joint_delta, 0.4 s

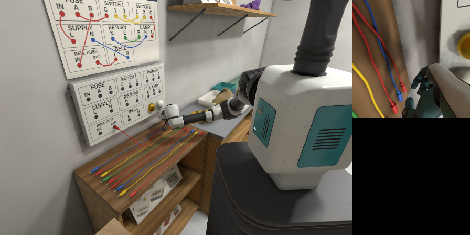R joints -11 50 95 -8 -75 35, 333 -639 842, -36 -59 -72, 84 -54 3, 10, tips 17 30 106, 18 65 108, 7 44 74, -10 40 66, -21 39 60. Torso joints 339. Base. Camera 320 383 1404, -4 -88 -47, -100 4 0

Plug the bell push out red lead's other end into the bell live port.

R527472463475525486500t499499500i500500500m500500500r500500500l500500500 B500500500
